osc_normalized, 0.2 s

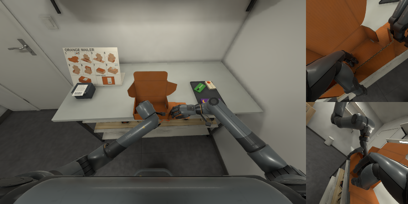R 459 -147 858, 11 48 -87, 7 87 49, 14, tips 17 31 124, 25 62 124, 6 62 124, -14 61 121. L 476 22 843, -10 1 -100, -100 -1 9, 77, tips 16 0 124, 28 -93 124, 6 -94 125, -17 -93 121. Base. Head 0 52. Camera 121 0 1444, 62 0 -79, 0 -100 0

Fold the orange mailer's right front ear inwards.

[0.150, 0.064, 0.022, -0.008, 0.054, 0.037, 0.71, 0.000, 0.000, 0.000, 0.000, 0.000, 0.000, 0.000, 0.000, 0.000, 0.000, 0.000, 0.000, 0.000, 0.000, 0.000, 0.000, 0.000, 0.000, -0.75, 0.000, 0.000, 0.000, 0.000, 0.000, 0.000, 0.000, 0.000, 0.000, 0.000, 0.000, 0.000, 0.000, 0.000, 0.000, 0.000, 0.000]
